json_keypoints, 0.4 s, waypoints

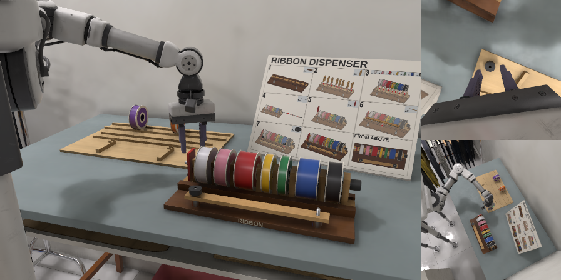R 691 -42 53, 0 -1 -100, -69 73 0, 40. Base. Camera -62 -500 383, 83 45 -33, 47 -88 -2
{"arm": {"points": [691.1, -41.5, 173.1, 711.5, -64.1, 53.2, 670.1, -20.5, 53.1]}, "base": [0.0, 0.0, 0.000]}

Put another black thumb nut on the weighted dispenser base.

{"arm": {"points": [690.7, -45.1, 142.9, 710.9, -66.8, 22.8, 670.0, -22.8, 23.0]}}
